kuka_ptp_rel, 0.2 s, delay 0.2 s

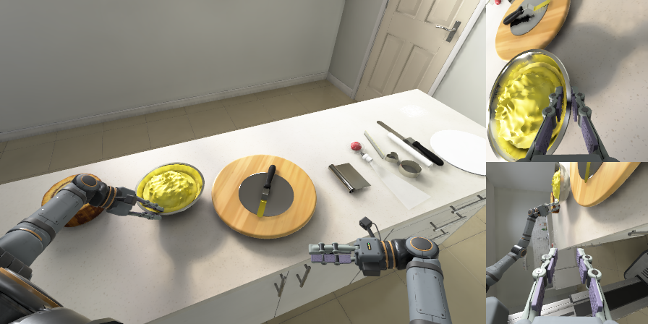R joints 25 1 54 71 -102 -16, 477 -17 1048, -26 92 -29, 8 -28 -96, 35. L joints -2 52 57 104 -67 49, 442 489 974, 43 -53 -74, -90 -21 -38, 14. Torso joints 939. Camera 127 34 1676, 65 29 -70, 41 -91 0

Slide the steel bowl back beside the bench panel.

R: PTP_REL {A1 -0.03, A2 0.02, A3 0.05, A4 0.03, A5 -0.02, A6 0.01}
L: PTP_REL {A1 0.14, A2 -0.08, A3 -0.02, A4 -0.20, A5 -0.09, A6 -0.12}
L: GRIP(41.7)
